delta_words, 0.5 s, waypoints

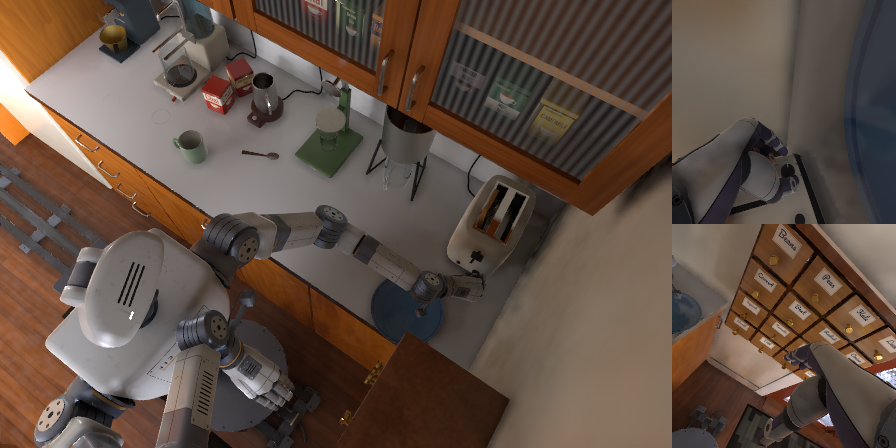R -128 1031 122, 0 100 0, 83 0 -56, 96, tips 15 -12 123, 21 106 124, 4 106 125, -13 107 122, -28 104 102. L 442 1334 433, 46 60 65, -84 6 53, 18, tips 15 -24 124, 15 -70 126, 6 -43 75, -10 -40 66, -22 -39 59. Base. Camera 1376, 2 91 42, 100 -2 0

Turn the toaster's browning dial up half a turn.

R right 0t500500500r500500500 L right 3 down 1 away 8 tipnear 13 tipright 15t500501500i501500500m500500500r500500500l500500500 B500500500
